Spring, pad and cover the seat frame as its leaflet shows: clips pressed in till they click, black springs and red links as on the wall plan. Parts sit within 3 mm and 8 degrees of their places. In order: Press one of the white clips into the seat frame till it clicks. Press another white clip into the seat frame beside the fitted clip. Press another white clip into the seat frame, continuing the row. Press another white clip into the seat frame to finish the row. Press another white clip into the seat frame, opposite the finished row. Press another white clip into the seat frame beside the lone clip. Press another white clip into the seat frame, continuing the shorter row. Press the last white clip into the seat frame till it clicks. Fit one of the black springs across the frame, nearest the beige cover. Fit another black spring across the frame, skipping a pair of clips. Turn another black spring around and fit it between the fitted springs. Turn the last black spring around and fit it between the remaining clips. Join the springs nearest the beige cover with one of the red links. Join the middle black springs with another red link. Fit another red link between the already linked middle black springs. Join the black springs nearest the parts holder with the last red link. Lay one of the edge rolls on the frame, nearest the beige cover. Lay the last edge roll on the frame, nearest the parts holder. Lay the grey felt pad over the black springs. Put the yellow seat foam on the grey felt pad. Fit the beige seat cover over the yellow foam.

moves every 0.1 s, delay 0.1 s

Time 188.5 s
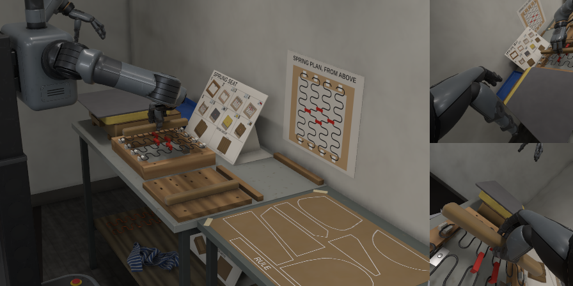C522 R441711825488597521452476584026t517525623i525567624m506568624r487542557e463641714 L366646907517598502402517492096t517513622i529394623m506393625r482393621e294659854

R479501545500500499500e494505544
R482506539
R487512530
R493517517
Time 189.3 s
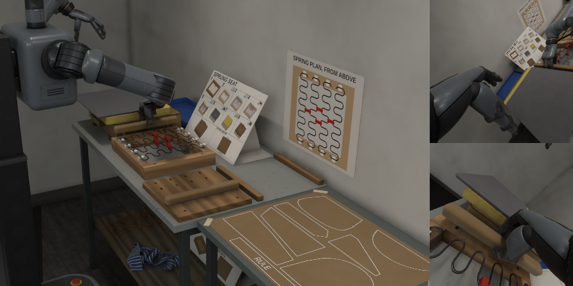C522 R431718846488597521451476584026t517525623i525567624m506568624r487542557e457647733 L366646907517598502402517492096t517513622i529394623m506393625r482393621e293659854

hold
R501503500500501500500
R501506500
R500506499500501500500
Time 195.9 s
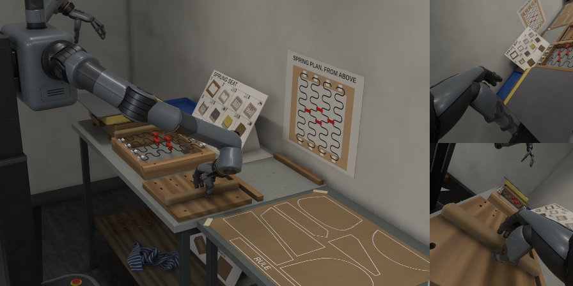C522 R493732718488597523453474584038t517519624i526574625m506574624r487540566e447639668 L366646907517598502402518492096t517513622i529394623m506393625r482393621e294659854

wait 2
Rt500503500i500497500m500498500
Rt500505500i499495500m500495500
Rt500505500i499495500
Rt500504500i499494500m500495500
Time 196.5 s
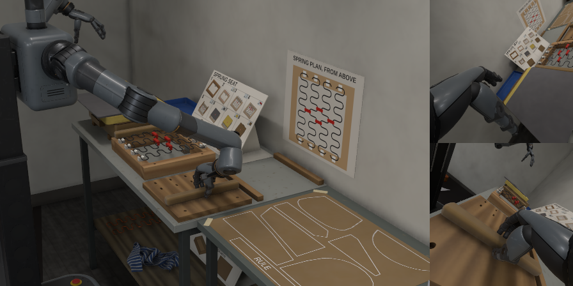C522 R493732718488597523452474584031t517523624i526570625m506571624r487540566e447640668 L366646907517598502402518492096t517513622i529394623m506393625r482393621e294659854

Rt500499500i499494500m500495500
Rt500503499i500498499m500499499
Rt501512497i500496498m500497498r500500498
Rt502520495i499493497m500494497r500500497
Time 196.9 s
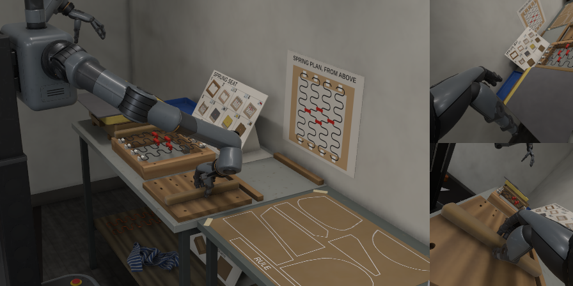C522 R493732718488597523452474584029t517523623i525568625m506568624r487540566e447639668 L366646907517598502402518492096t517513622i529394623m506393625r482393621e294659854

Rt502520495i499491498m500493498
Rm500492498r500500497
Ri499490498r500500497
hold
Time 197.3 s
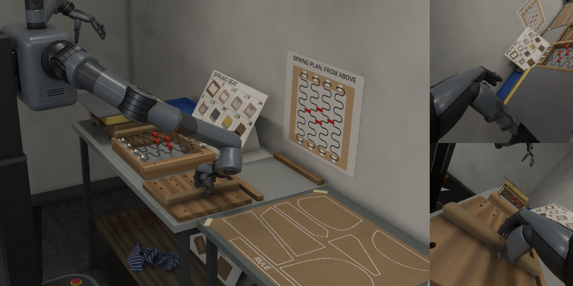C522 R493732718488597523453474584026t517526623i525568625m506568624r487541563e447639668 L366646907517598502402518492096t517513622i529394623m506393625r482393621e294659854

Rr500500497
R500499500
R500491500
R499480501r500501498
R498469505e498476490
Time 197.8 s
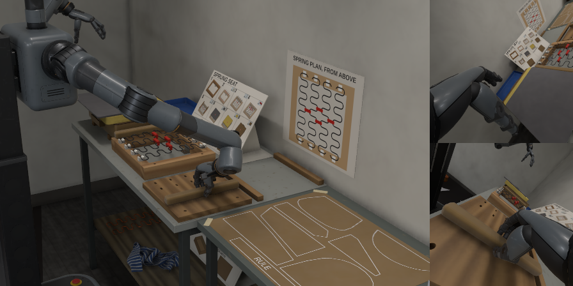C522 R493730718488597523453474584026t517525623i525567625m506568624r487541559e447637666 L366646907517598502402517492096t517513622i529394623m506393625r482393621e294659854

R495464512e497472490
R490470526r500501499e499477494
R485482539
R482492546500499500500
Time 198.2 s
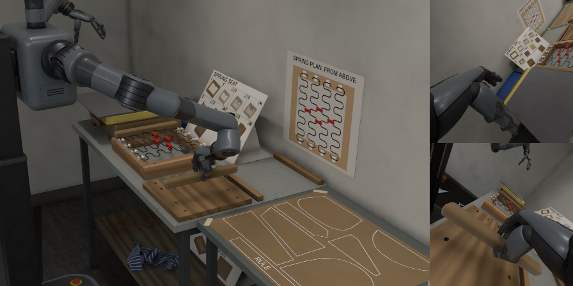C522 R491718724489597523452474584026t517525623i525567625m506568624r487542557e446628663 L366646907517598502402518492096t517513622i529394623m506393625r482393621e294659854

R482497548499499500500
R481500548
R482500548
R482500548500500499500e509505512
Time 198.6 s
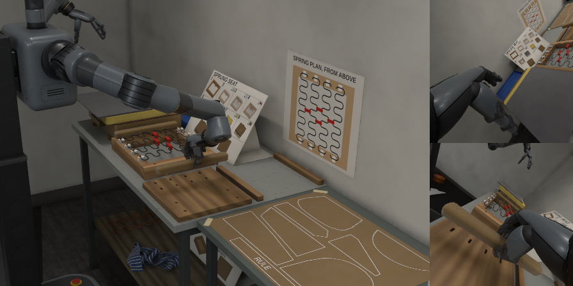C522 R483716744488597522452475584026t517525623i525567625m506568624r487542557e448629665 L366646907517598502402517492096t517513622i529394623m506393625r482393621e294659854

R482499548
R482499546499500500500
R483500544
R485500539
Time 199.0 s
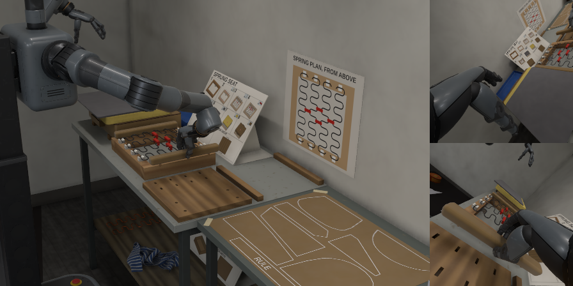C522 R475716765488597521451476584026t517525623i525567625m506568624r487542557e452632672 L366646907517598502402517492096t517513622i529394623m506393625r482393621e294660854

R487501532500500499500e508505516
R491506522
R495509513
R498507505
